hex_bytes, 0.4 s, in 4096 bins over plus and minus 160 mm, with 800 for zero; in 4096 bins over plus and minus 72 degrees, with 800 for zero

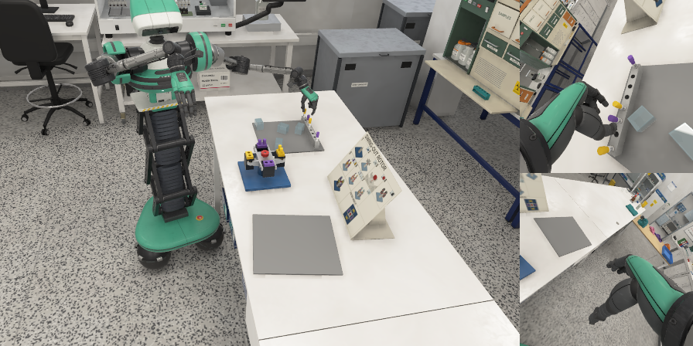R -238 791 1423, 0 100 0, 46 0 -89, 96, tips 15 -12 123, 21 106 124, 4 106 125, -13 107 122, -28 104 102. L 325 1116 2014, 0 100 1, -83 -1 56, 23, tips 15 -20 125, 15 -74 126, 7 -43 74, -10 -40 66, -22 -39 60. Base. Camera 1245, 3 61 79, 100 -5 0

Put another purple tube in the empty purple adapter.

8008008008008008000008008008008008008008008008008008008008008008007A87FB83780B7FB7F4C38800800800800800800800800800800800800800800800800800800
